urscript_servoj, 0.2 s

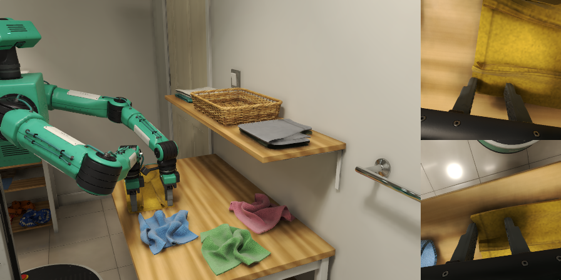R joints 67 53 -94 124 65 -79 77, 430 -216 21, 0 0 -100, 6 100 0, 42. L joints 79 -17 -105 54 88 -74 -111, 567 -221 19, -1 0 -100, 5 100 0, 42. Torso joints 600. Base. Camera 290 -1516 679, 32 90 -30, 94 -34 -2
servoj([1.1670, 0.9217, -1.6441, 2.1566, 1.1376, -1.3853, 1.3430]) # right
rq_move(158) # right
servoj([1.3717, -0.2965, -1.8329, 0.9356, 1.5414, -1.2926, -1.9317]) # left
rq_move(158) # left
set_torso([0.600])
set_base([0.000, 0.000, 0.0000])

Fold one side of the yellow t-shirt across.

servoj([1.1541, 0.9201, -1.6491, 2.1448, 1.1246, -1.3728, 1.3382]) # right
servoj([1.3595, -0.3048, -1.8364, 0.9167, 1.5360, -1.2866, -1.9394]) # left
set_base([0.000, 0.000, 0.0002])
